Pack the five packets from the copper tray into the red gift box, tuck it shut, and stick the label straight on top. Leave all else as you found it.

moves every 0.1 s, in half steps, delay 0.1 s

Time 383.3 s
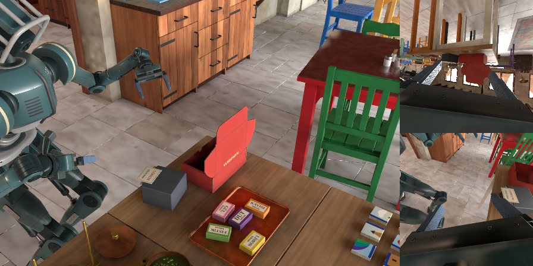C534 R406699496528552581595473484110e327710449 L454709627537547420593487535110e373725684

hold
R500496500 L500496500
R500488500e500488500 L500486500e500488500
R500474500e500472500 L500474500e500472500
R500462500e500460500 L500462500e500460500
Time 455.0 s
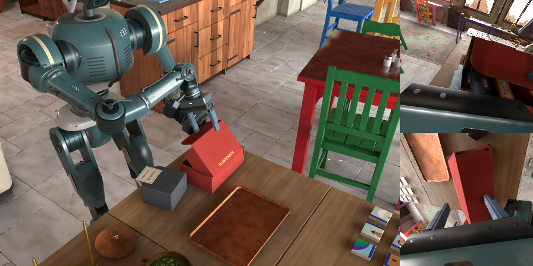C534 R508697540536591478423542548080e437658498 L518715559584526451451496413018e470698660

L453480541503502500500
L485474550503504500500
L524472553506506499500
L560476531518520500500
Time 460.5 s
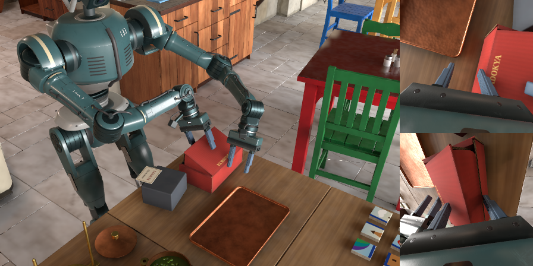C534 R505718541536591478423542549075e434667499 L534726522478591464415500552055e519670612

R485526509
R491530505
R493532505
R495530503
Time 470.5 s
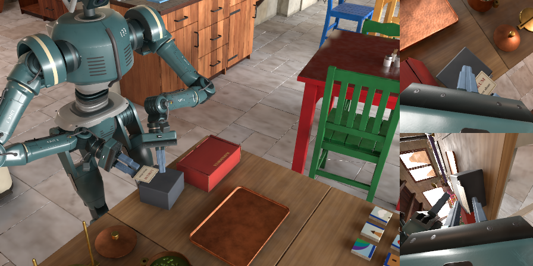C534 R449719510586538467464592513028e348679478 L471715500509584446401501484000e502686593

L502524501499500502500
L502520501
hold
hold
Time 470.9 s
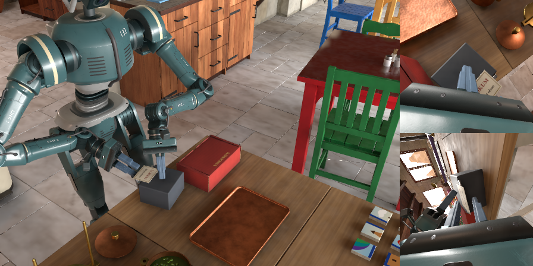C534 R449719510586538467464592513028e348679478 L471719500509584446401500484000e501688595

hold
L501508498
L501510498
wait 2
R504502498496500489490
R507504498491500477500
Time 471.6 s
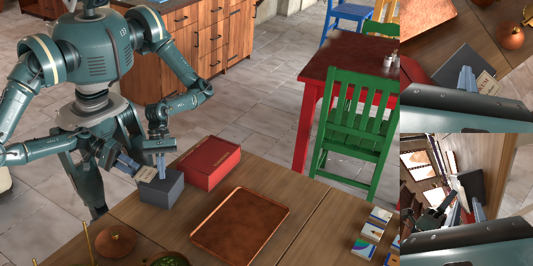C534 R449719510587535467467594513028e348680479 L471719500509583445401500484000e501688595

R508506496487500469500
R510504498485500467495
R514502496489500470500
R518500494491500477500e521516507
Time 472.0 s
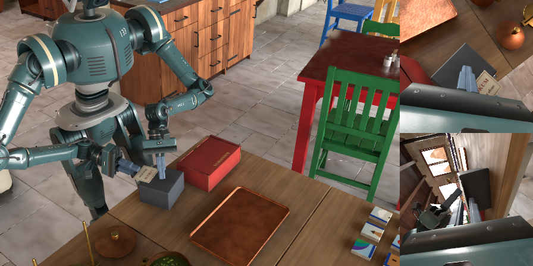C534 R451720510592515465486599505014e348683482 L471719500509583445401500484000e501688595

R520500491492500481500
R520500491494500485500
R514502493496500492500
hold
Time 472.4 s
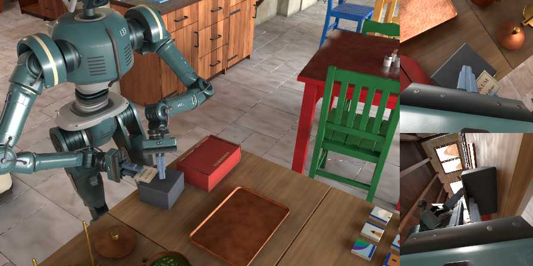C534 R455720508594501465499600500014e352687483 L471719500509583445401500484000e501688595

R501500498500500500500
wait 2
R501498498
R501494498
R501492498
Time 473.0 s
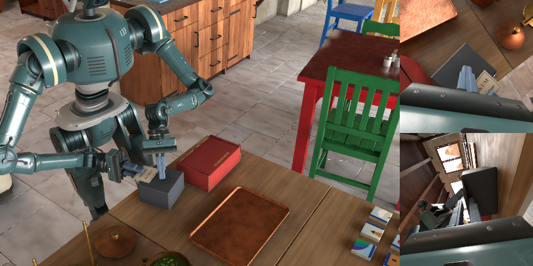C534 R455720508594500465500600499014e352687483 L471719500509583445401500484000e501688595

R500494500500500500486
R498496499
R498496499
hold
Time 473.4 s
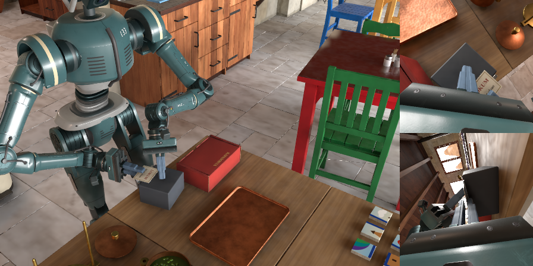C534 R455719508594502465498600500003e352687483 L471719500509583445401500484000e501688595

R497484500
R494484501
R493484502
hold
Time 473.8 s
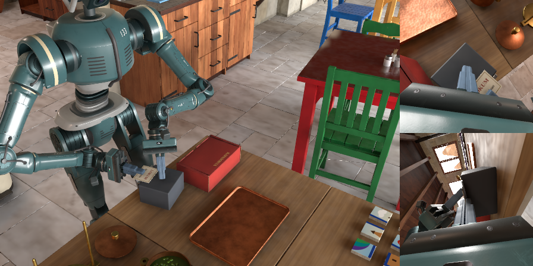C534 R455720508594503465497600501000e352686483 L471719500508583446401499484000e501688595

hold
R495480503
R496476502
L503512500
hold
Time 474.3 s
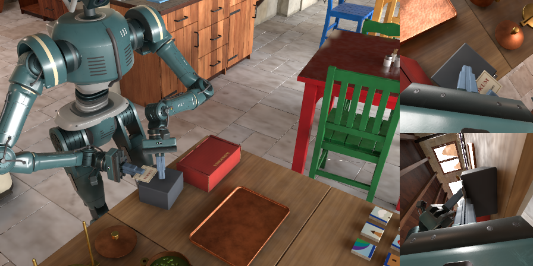C534 R455719508594503465497600501000e351686483 L470719500508583445401499484000e501688595

hold
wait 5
R497478503
R497474503
hold
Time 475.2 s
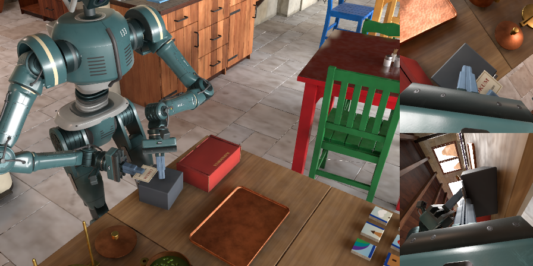C534 R455719508594504465496600501000e351686482 L470718500508583445401499484000e501688595

hold
hold
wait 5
R497488503 L504520501
R499498502 L504524501
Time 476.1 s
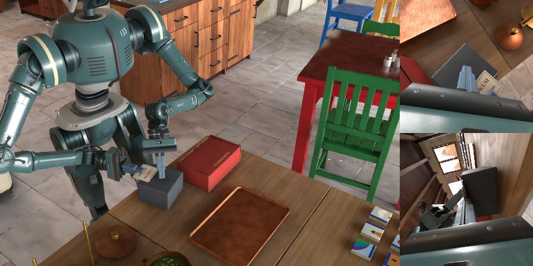C534 R455718508594503465497600501000e351686482 L470718500508583445401499484000e501688595

R502504501 L504528501
R506504499 L506528499
hold
R510500498
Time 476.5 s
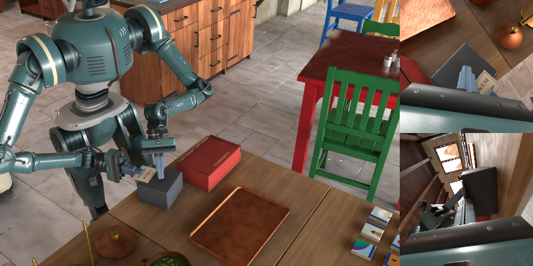C534 R454720508594501465499600500000e351686483 L470719500508583445401499484000e501688595

hold
L510528498
R508500499
R503498500
R499496502
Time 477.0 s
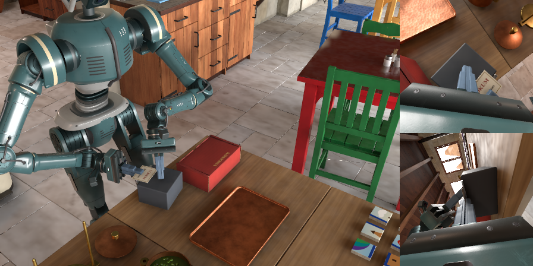C534 R454720508594500465499600500000e351687483 L470719500508583444401499484000e501688595

hold
R499496502
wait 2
R493496505
R491496505
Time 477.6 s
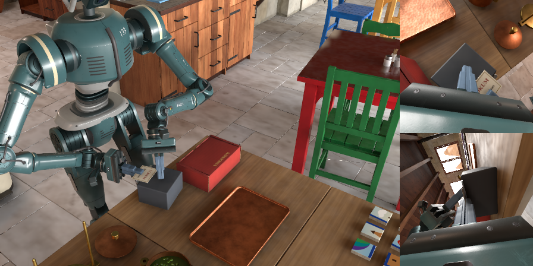C534 R454720508594501465499600500000e351687483 L470719500508583444401499484000e501688595

R489496507
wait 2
R484496507
R480496509
hold
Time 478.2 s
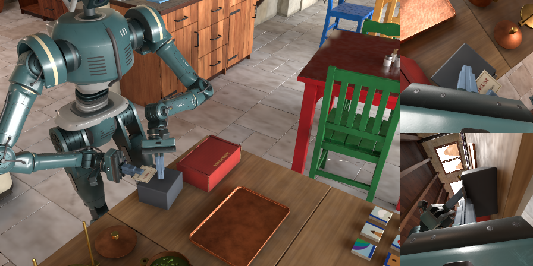C534 R454720508594501465499600500000e351687483 L470719500507583445401498485000e501688595

hold
R475496511
R471496513
R470496514
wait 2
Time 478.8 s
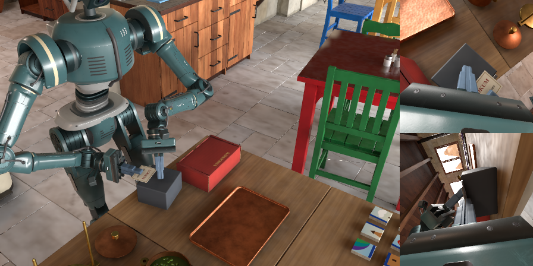C534 R452720509593501464499600500000e350686484 L469719500507583445401498485000e501688595

hold
R486500507 L508524499
R492502506 L503520500
R497502503 L502514501
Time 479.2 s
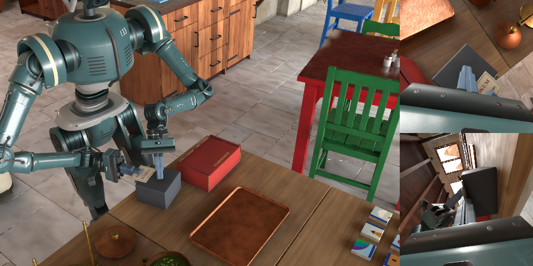C534 R452720509593501464499600500000e350686484 L469719500507583445401499485000e501688595

R502502501 L502508501
L502500501
L499492502
L488492505
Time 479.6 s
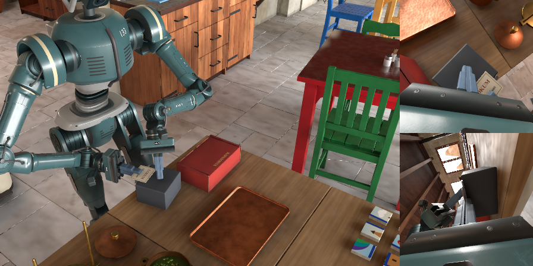C534 R452720509593500464500600500000e350687484 L469719500509584446401500484000e500688594

L475494511
L475500511
L484502507
L493508502
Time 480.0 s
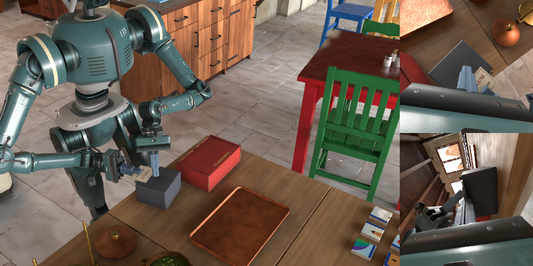C534 R452720509593500464500600500000e350687484 L465718502509584446401500484000e499689594

L497512500
L500514500
L500516500
hold
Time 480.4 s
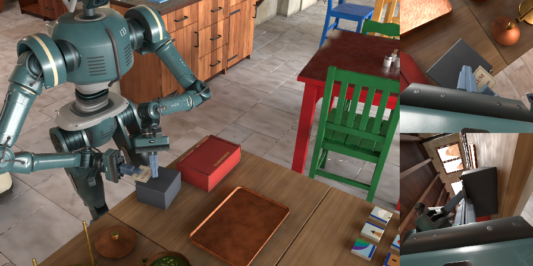C534 R452720509593500464500600500000e350687484 L464719502509583445401500484000e498690594

hold
R502494501 L500518500
R500488503 L500520500e503498500
R500486503
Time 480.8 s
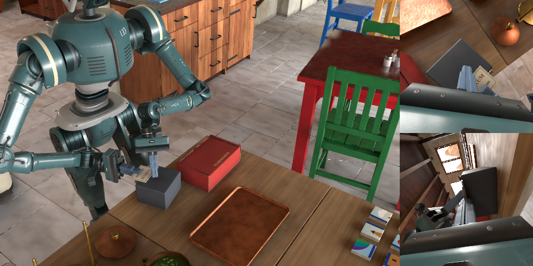C534 R452720509593501464499600500000e350686484 L464719502509583445401500484000e498690594

hold
hold
R500482503 L500524500
R500478503 L500526500
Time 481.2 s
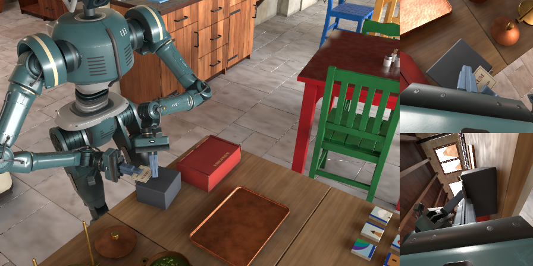C534 R452720509593503464497600500000e350686483 L464719502509583445401500484000e499689594

R500476503
hold
hold
R500472503 L500530500
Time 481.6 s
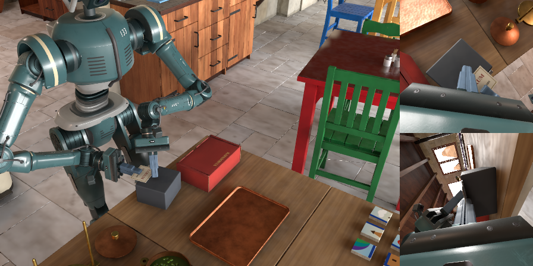C534 R452720509593504464496600501000e350686483 L464719502509583445401500484000e499689594

R500468503 L500532500
R500466503
hold
hold
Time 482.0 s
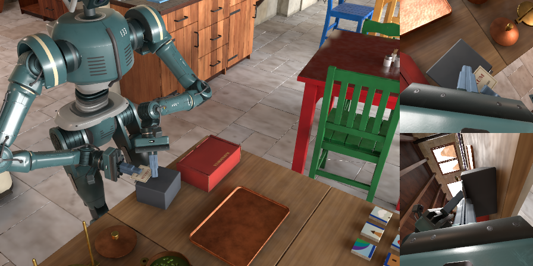C534 R452719508593505465495600501000e349685483 L464719502509583444401500484000e499689594

hold
R500466503 L500536500
R500462503 L500538500
R502460504 L502540501506500499500
R501462506 L502540501
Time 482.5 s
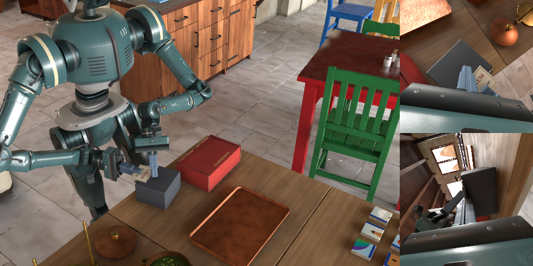C534 R452719508593506465494600502000e349685483 L464718502509582444401500484000e499689594

hold
hold
R502472504e507502498 L502536501
R502482504e510504500 L502530501
R505490504 L502524501
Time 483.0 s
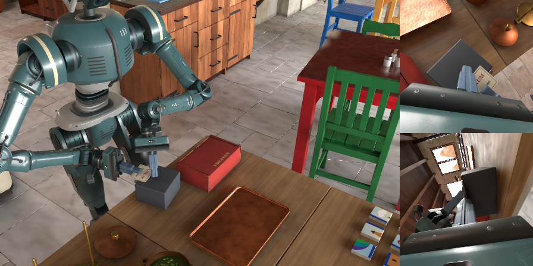C534 R452719508593506465495600501000e349685482 L464718502509582444401500484000e499689594

R505494504 L502516501
R506498502 L503508500
R509500502 L506498499
R509502502 L510474498
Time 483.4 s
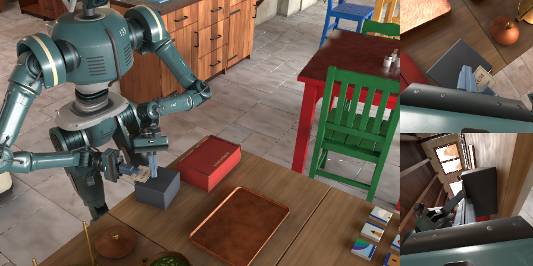C534 R452720509593501464499600500000e350686483 L464719502509584446401500484000e499689593

L517448496500502500513
L528430500500504500500
R510502500 L542432512503510500500
R517502498 L563454534504520498500
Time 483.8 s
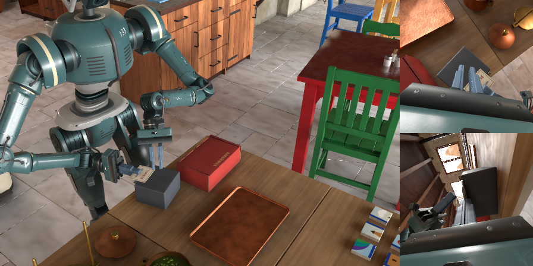C534 R452720509593500464500600500000e350686483 L468708502508584446401500486013e502685592

R522502495 L581482556504528498500
R529502493 L589500565504534498500
R532502490 L590502567505536497500
R533502488 L589502565505534497500
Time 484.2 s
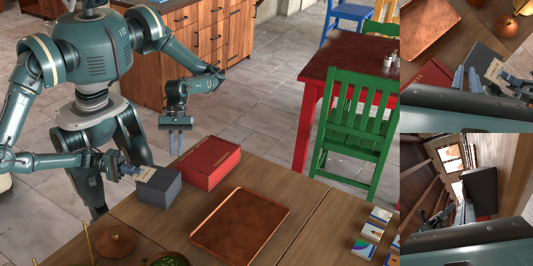C534 R453720509593500464500600500000e351687484 L484704513498585448400502507013e513679606

R529502487 L590502567507534498500
L590504567507534498500
L589502568505536497500
L589502568505536497500
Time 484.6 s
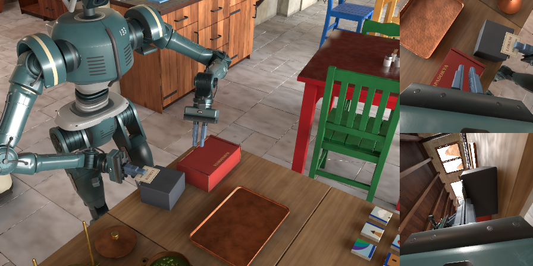C534 R456720508593500464500600500000e353687484 L502704528488588453405503531013e519671624

L584502564505534497500
L570502553505528497500
L555504543504522498500
L532502524503514500500
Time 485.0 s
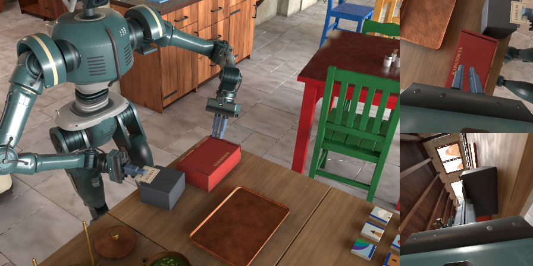C534 R456720508593500464500600500000e353687484 L518704540480589459414504551013e521664636

hold
hold
hold
hold
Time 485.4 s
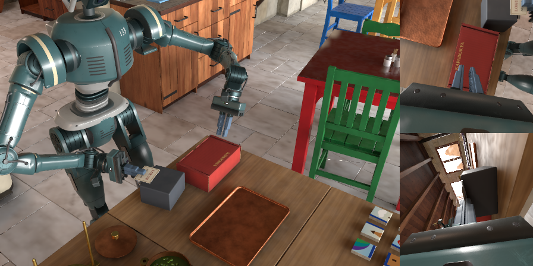C534 R456720508593500464500600500000e353687484 L520704542478590461416504554013e521663637

hold
L501504498
L504504498
hold
L501502498
hold
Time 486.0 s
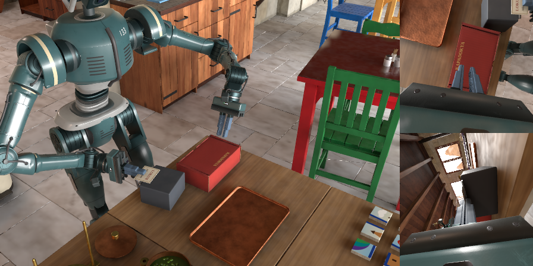C534 R456720508593500464500600500000e353687484 L520705542479590461416504554013e521663637

hold
R508502496500500500520
R503502500
R499502502
R495500503500500503517
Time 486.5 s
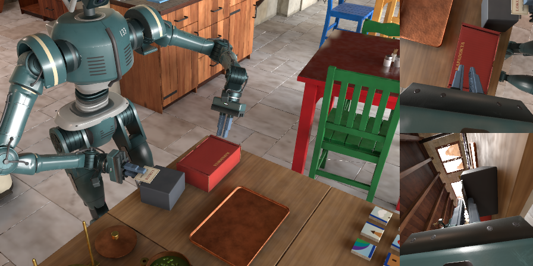C534 R456720508593500464500600500015e353688484 L520705542478590461416503554013e521663637

R488500505504500508500
R485500506507500516500
R482498506511500525500
R481498508510500529500
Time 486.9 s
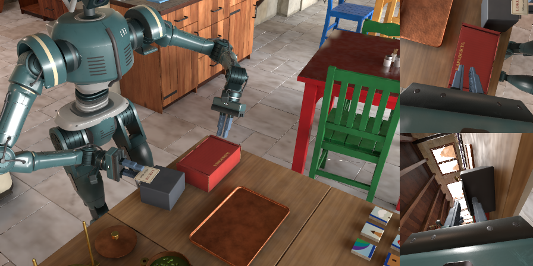C534 R454720509593508464492600503028e351686483 L520705542478590461416503554013e521663637

R480498509511500530500
R477498509513500529500
R480498509511498525500e496478483
R484498507508498519500
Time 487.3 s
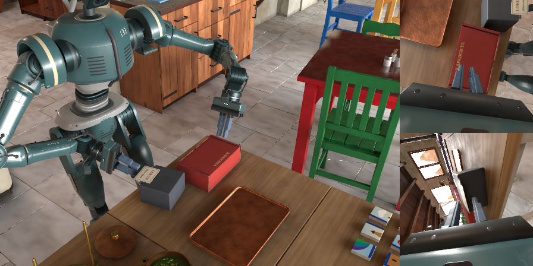C534 R449719511589531466471595511028e347682481 L520705542478590461416503554013e521663637

R492498504504500511500
hold
hold
R500500500500500500500
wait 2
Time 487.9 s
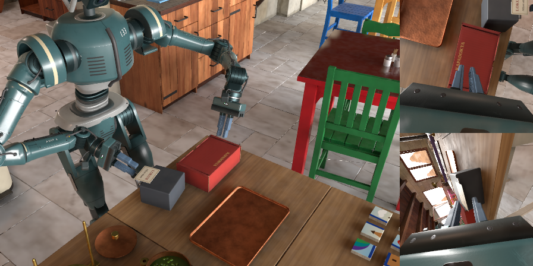C534 R448719511587538467465593513028e347680479 L520705542478590461416503554013e521663637

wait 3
R507502495496500489496
R512504492492502478500
R516504490489502470500
R519502490485500467500
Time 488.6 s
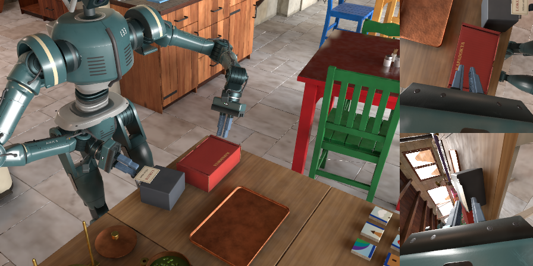C534 R449719510590528465474596510024e347682481 L520705542478590461416503554013e521663637

R520498491485498467500
R519494492489500473500
R515492494492500481500
R512490495495500488500
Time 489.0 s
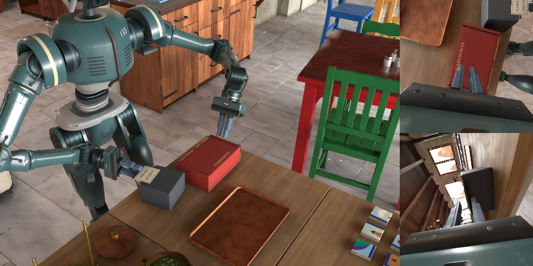C534 R453719509593505464495600501024e350686483 L520705542478590461416503554013e521663637

R507486495
R501486498500500497500
R500492500
hold
